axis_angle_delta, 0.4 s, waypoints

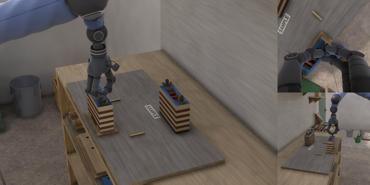R 608 -190 175, 1 0 -100, -82 -57 0, 0, tips 0 -13 159, 15 15 162, -15 1 156. Base. Camera 200 -1721 1025, 30 83 -47, 93 -36 -3

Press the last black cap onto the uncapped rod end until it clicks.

position: -0.1 0.0 0.2; rotation: 0.96 -0.27 -0.01 0.1; thumb: 0.0 0.4 -0.1; index: 0.0 -0.5 -0.1; middle: 0.0 -0.1 0.1
base: 0.0 0.0 0.0
